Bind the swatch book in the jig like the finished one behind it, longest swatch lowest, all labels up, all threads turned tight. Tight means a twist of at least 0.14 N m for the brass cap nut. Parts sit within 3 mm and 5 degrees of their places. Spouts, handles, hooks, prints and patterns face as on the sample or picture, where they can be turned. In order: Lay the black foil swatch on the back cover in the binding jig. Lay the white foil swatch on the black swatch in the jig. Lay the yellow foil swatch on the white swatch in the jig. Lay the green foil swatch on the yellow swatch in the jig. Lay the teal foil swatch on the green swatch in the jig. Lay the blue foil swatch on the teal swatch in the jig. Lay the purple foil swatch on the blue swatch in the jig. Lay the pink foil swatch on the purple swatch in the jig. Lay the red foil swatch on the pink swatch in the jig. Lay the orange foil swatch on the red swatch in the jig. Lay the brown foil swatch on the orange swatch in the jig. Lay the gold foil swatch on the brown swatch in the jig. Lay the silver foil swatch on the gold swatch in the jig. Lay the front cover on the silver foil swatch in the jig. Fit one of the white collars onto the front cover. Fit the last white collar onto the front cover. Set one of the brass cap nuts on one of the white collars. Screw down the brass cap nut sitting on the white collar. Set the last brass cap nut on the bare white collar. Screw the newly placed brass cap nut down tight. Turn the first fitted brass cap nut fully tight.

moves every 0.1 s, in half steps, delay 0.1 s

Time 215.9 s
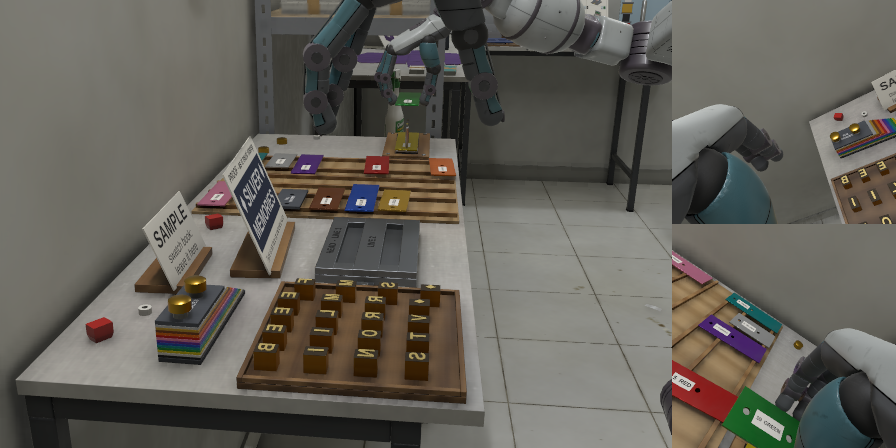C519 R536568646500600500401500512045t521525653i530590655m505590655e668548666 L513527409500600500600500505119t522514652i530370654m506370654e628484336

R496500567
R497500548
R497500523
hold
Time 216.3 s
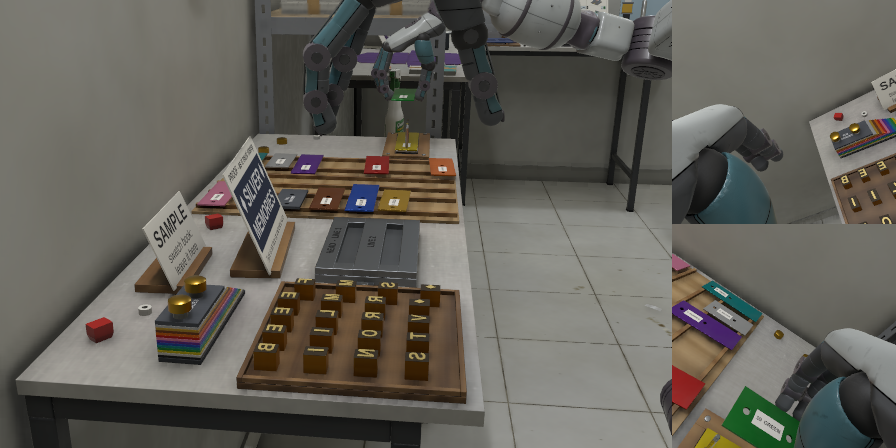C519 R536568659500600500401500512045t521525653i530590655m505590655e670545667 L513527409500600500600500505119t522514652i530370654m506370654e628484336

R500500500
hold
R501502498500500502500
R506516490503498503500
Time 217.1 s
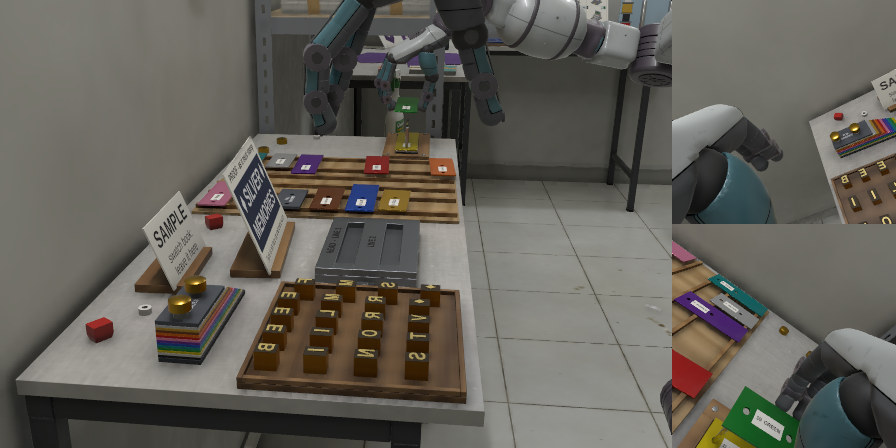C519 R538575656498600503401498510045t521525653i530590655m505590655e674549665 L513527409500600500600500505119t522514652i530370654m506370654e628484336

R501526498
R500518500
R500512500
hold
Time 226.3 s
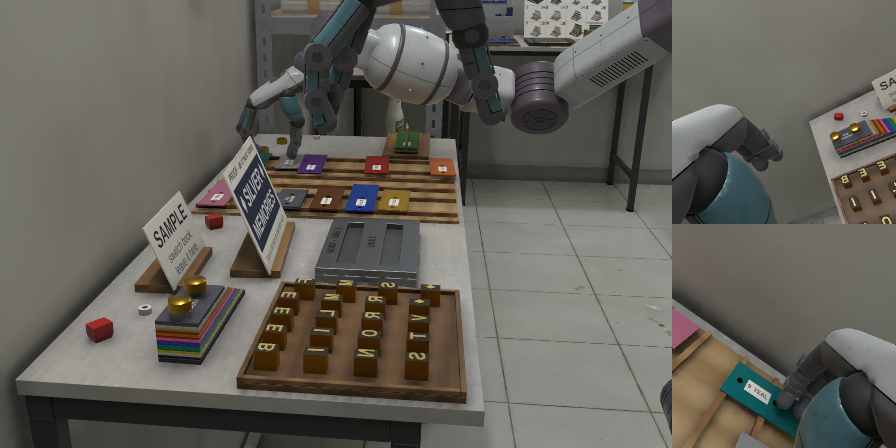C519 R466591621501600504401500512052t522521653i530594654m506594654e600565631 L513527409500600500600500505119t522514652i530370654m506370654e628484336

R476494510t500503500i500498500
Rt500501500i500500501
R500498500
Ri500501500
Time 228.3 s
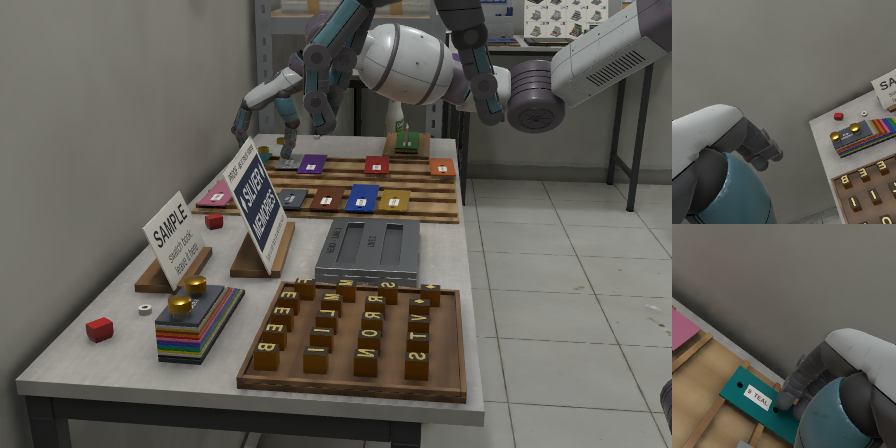C519 R465592620501600506400501509050t522523653i530593654m506593655e599565630 L513527409500600500600500505119t522514652i530370654m506370654e628484336

R500504500
R500506500
hold
R500504500
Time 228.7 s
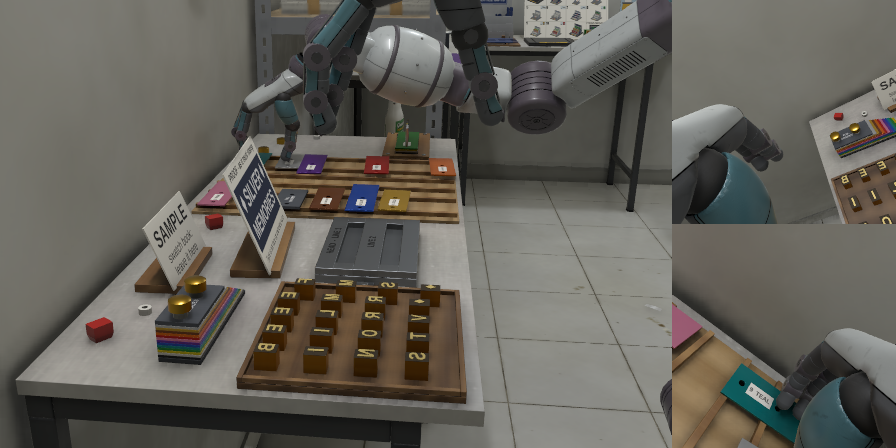C519 R465593620501600506400501509050t522523653i530593654m506593655e599565630 L513527409500600500600500505119t522514652i530370654m506370654e628484336

R500504500
R500506500
R500500500
Rt499499500
hold
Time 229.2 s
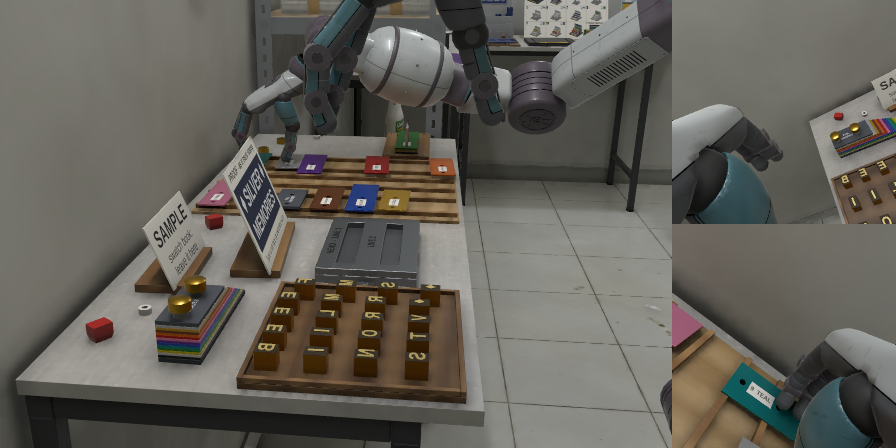C519 R465593620501600506400501509050t522523653i530593654m506593655e599565630 L513527409500600500600500505119t522514652i530370654m506370654e628484336

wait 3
R500502500
R502506500t500501500i500499500m500498500
R508506498t500502500m500499500
R514506499t501503500
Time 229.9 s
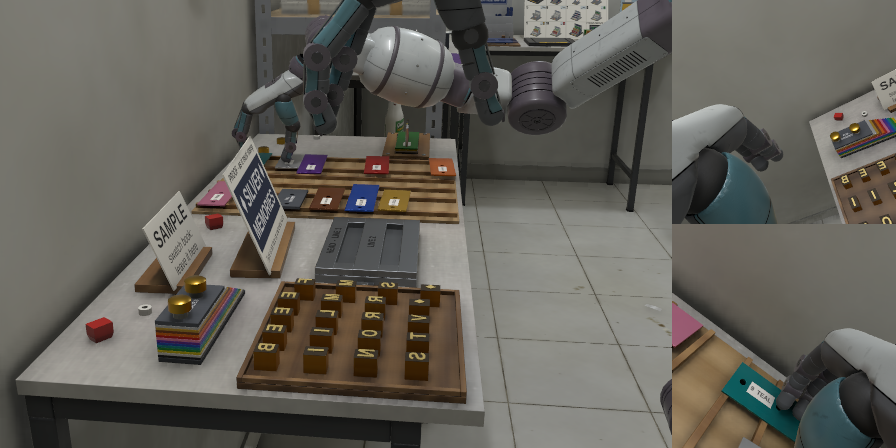C519 R465594620501600506400501509049t521524653i530593654m506592655e599566630 L513527409500600500600500505119t522514652i530370654m506370654e628484336

R514506499500498500500t501503500i500498500m500499500
R514506499
R510506500i500498500m500498500
R506504501t500497501
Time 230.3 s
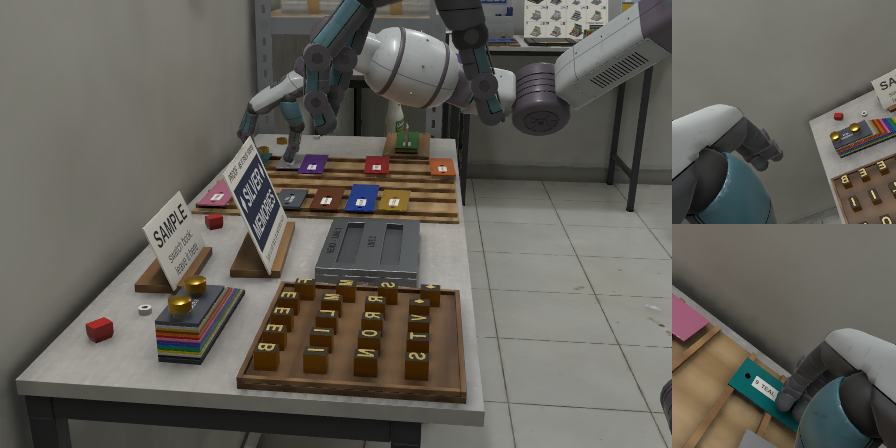C519 R468594620501600506400501508042t521529652i530591654m506591654e602566631 L513527409500600500600500505119t522514652i530370654m506370654e628484336

R504496501t500495501
R499488502t500493501i500502501m500502500
R483486508497502503500i500503500m500503500
R468488514493504504500
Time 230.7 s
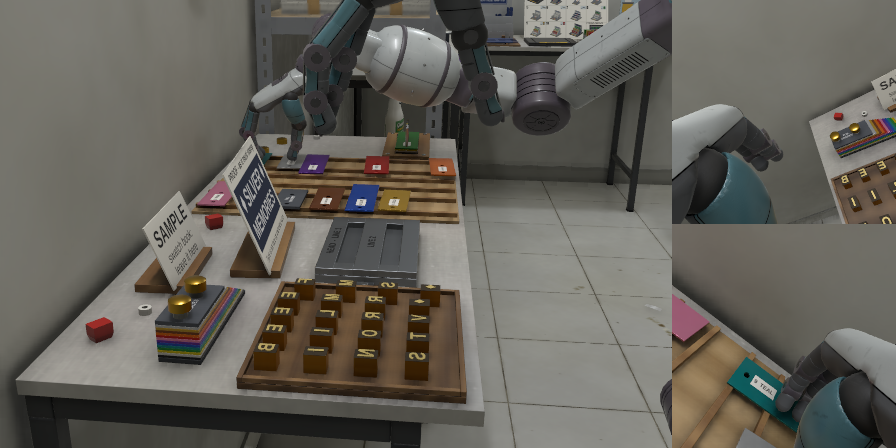C519 R468592620501600506400500508047t521524653i530592655m506591654e602566632 L513527409500600500600500505119t522514652i530370654m506370654e628484336

R463492517490506502500t500499500i500501500
R465492517492506502500
R478494512
R493500504499500502500
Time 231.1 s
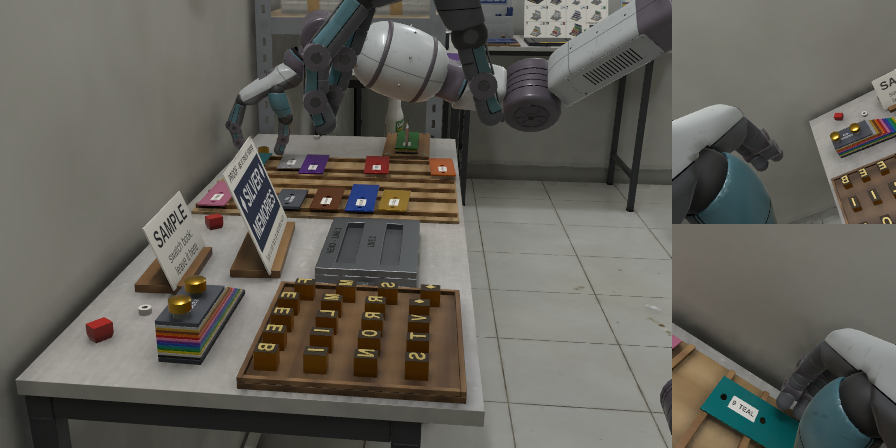C519 R461590623500600500401500512050t521522654i530593655m506593655e597564630 L513527409500600500600500505119t522514652i530370654m506370654e628484336

hold
hold
R510498491505498497500t500501500
R519498483509496494500t500502500i500499500m500499500
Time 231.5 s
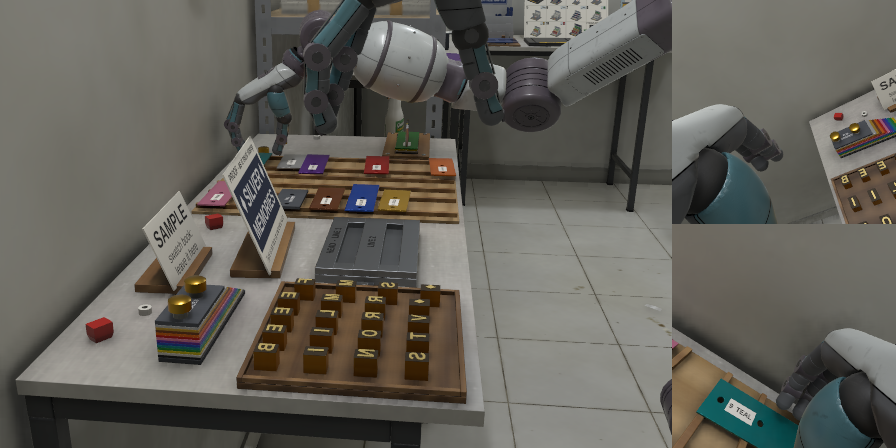C519 R461590623499600500401499511050t521522654i530593655m506593655e597564629 L513527409500600500600500505119t522514652i530370654m506370654e628484336

R520498481511496493500
R517498486509496494500
R508500492
R503500497
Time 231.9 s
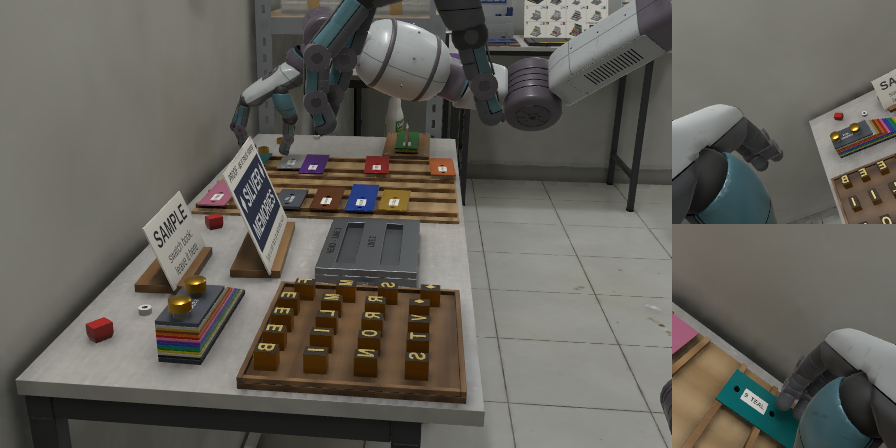C519 R465590620503600507400502508048t521524654i530592655m506592654e597564630 L513527409500600500600500505119t522514652i530370654m506370654e628484336

hold
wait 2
R498504500
R498508500
R500510500
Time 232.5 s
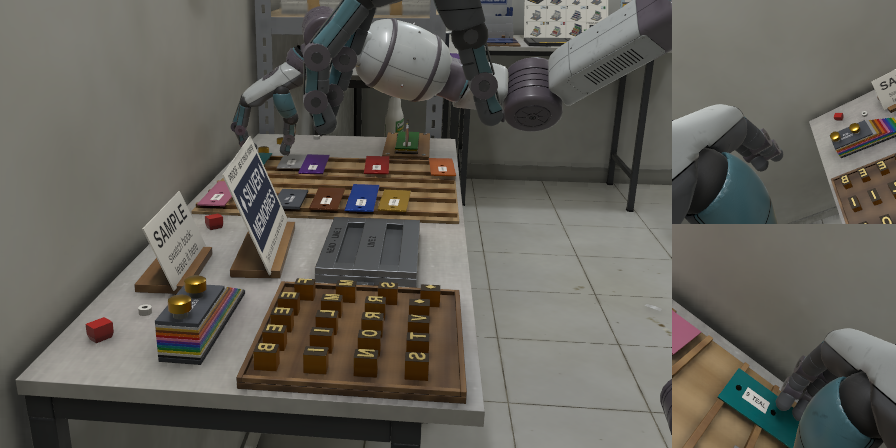C519 R465590620503600507400503508048t521524654i530592655m506592654e597564630 L513527409500600500600500505119t522514652i530370654m506370654e628484336

R500510500
R500510500
R500508500
R500506500
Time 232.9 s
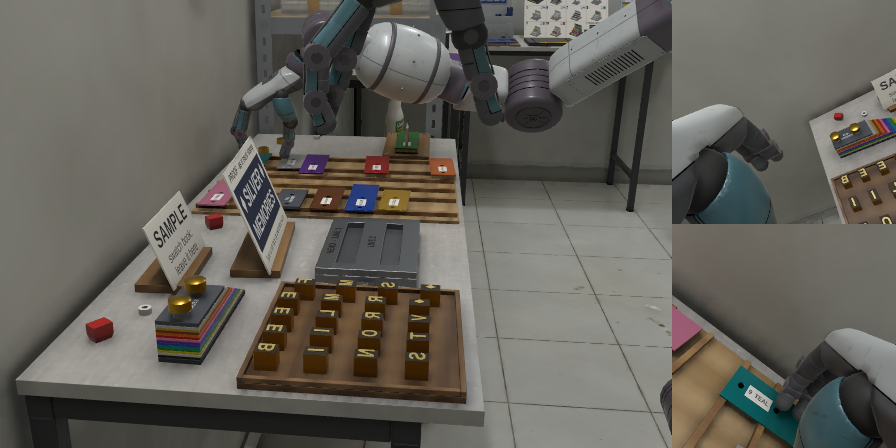C519 R465592620503600507400503508048t521524654i530592655m506592654e598564630 L513527409500600500600500505119t522514652i530370654m506370654e628484336

R500504500
R500506500
hold
R500504500
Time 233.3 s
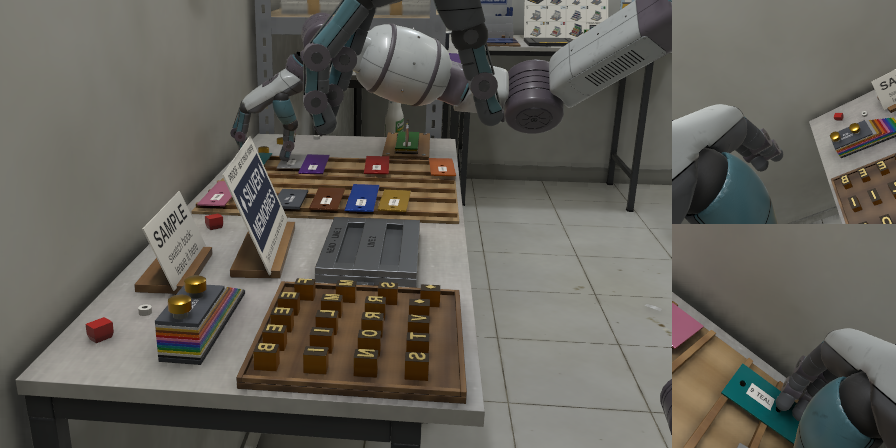C519 R465593620503600507400503508048t521524654i530592655m506592654e598565629 L513527409500600500600500505119t522514652i530370654m506370654e628484336

R500500500
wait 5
R500504500
R502506500t500501500i500498500m500498500
R504506499t500504500m500499500
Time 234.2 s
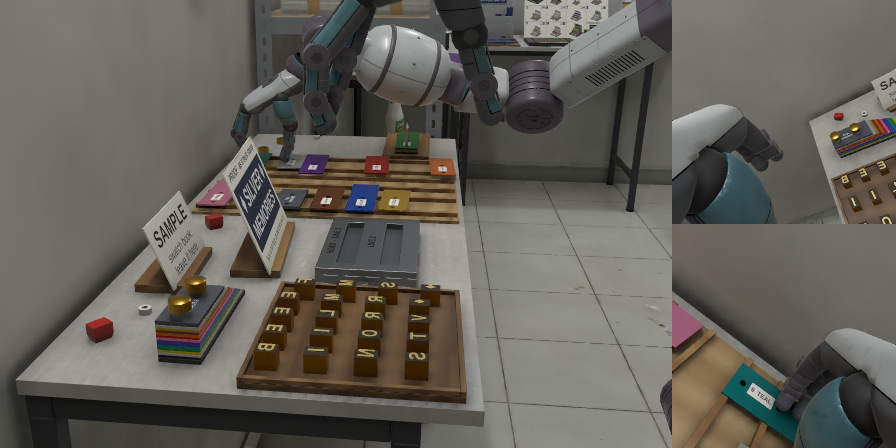C519 R465593620503600507400503508048t521524654i530592655m506592654e598565629 L513527409500600500600500505119t522514652i530370654m506370654e628484336

R506506499i500497500
R510506500t500504499m500499499
R510506500t500503499i500497500m500498500
R510506500501498498500i500497500
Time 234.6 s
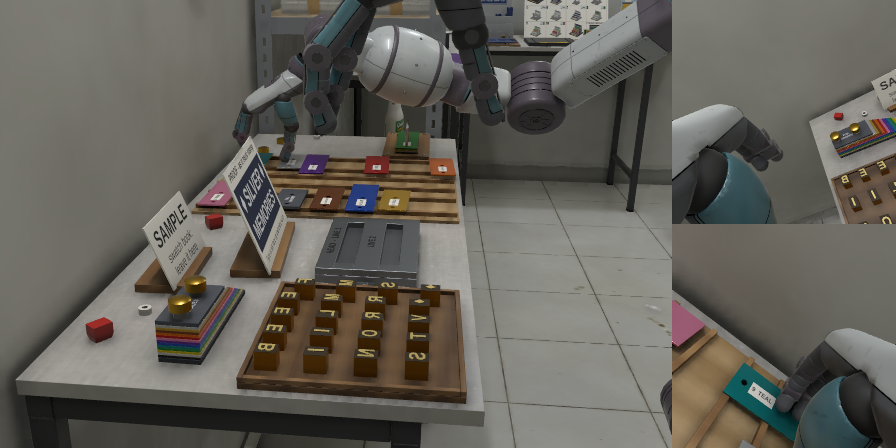C519 R466593620503600507400502508042t522528653i530590655m506591654e599566630 L513527409500600500600500505119t522514652i530370654m506370654e628484336

R508506500t500501500
R506506501t500501500m500499500
R504504499t500502500i500499500
R502496500i500499500m500499500
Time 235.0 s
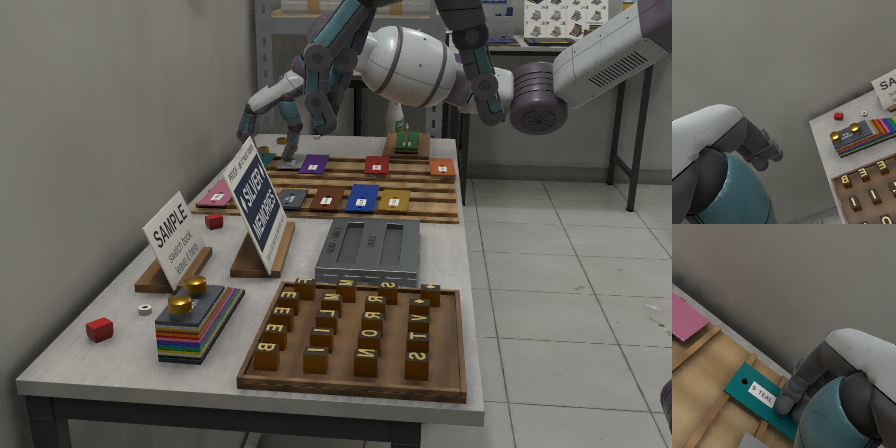C519 R467593620503600507400502508038t522530653i530587654m506589654e600566631 L513527409500600500600500505119t522514652i530370654m506370654e628484336

R500490502500500498500
R486486510496502501500t500498500i500501500m499500500
R473488515491504504500t499494500i500504500m499503500
R467490518491506506500t499492500i500506500m500505500
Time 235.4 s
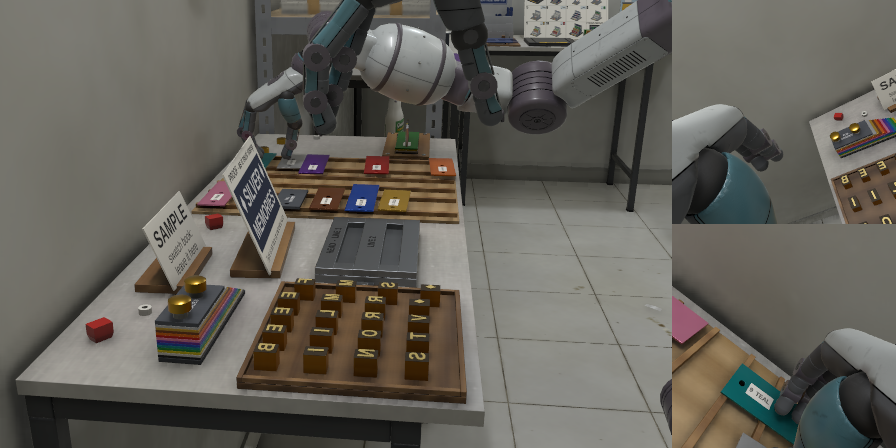C519 R467592620503600506400502508036t522531653i530587654m506588654e599565631 L513527409500600500600500505119t522514652i530370654m506370654e628484336

R471494515494506508500i500505500
R483496508495504505500
R495498503m500501500
hold
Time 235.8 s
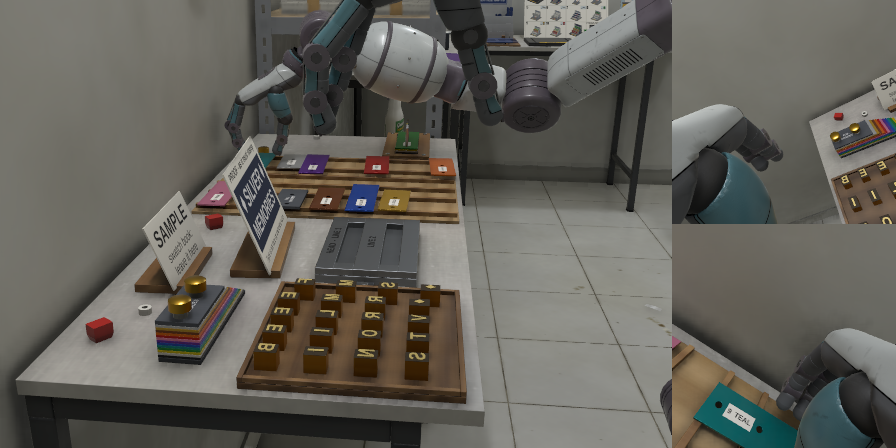C519 R461591623499600500401499512049t521524653i530593655m506593654e596564629 L513527409500600500600500505119t522514652i530370654m506370654e628484336

hold
R494510501
R488518501
R490524500
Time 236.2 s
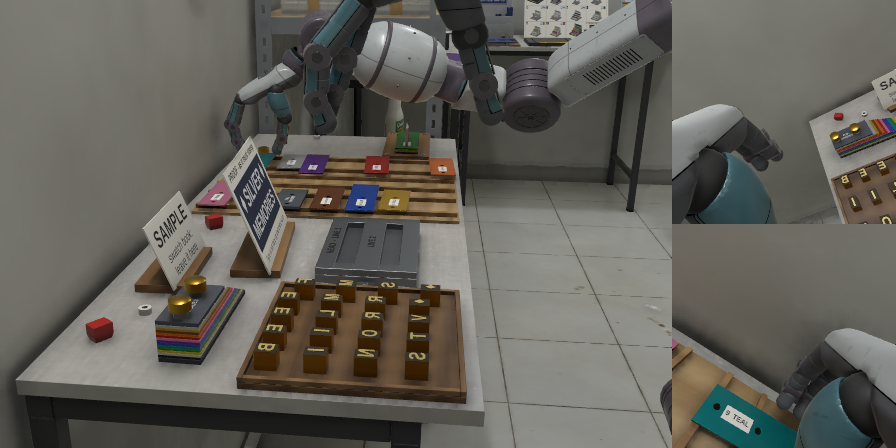C519 R460591623499600500401499512049t521523653i530593655m506593654e596564629 L513527409500600500600500505119t522514652i530370654m506370654e628484336

R496524501
R500522500
R502518500
R500512500t501499501
